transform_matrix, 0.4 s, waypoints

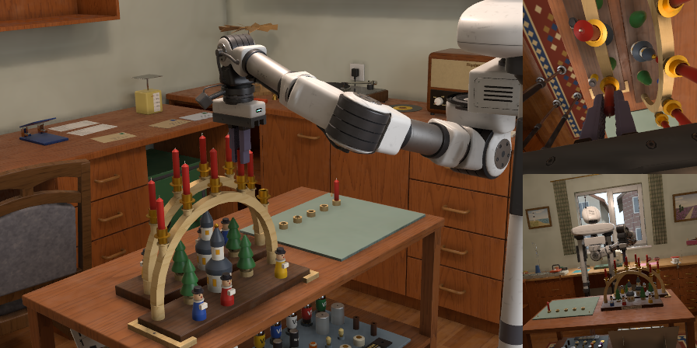R 689 190 296, 0 0 -100, 98 -18 0, 13. Base. Camera -143 1484 706, 50 -82 -28, -86 -51 -3
matrix: 0.184 0.983 0.000 0.689 0.983 -0.184 -0.001 0.190 -0.001 0.000 -1.000 0.296; gripper: 0.013
base: 0.000 0.000 0.000

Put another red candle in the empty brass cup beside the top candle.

matrix: 0.184 0.983 -0.009 0.689 0.983 -0.184 -0.002 0.189 -0.004 -0.008 -1.000 0.295; gripper: 0.027
